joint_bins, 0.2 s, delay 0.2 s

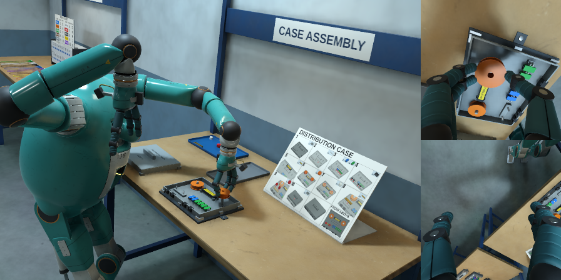R joints 119 110 -70 113 122 -115 -53, 298 -401 381, 1 0 -100, 0 100 0, 126, tips 0 -75 146, 12 74 147, -12 74 147. L joints 96 32 -79 75 -90 83 -54, 523 27 71, -1 1 -100, -45 -89 0, 45, tips 0 31 145, 12 -31 147, -12 -31 147. Torso joints 467. Base. Camera 678 -1378 780, -15 93 -34, 98 19 9

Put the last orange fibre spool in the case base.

128 128 128 128 128 128 128 255 128 128 128 128 128 128 128 128 128 128 128 128 128 128 128 128 62 128 128 128 128 128 128 128 128 128 128 128 128 128
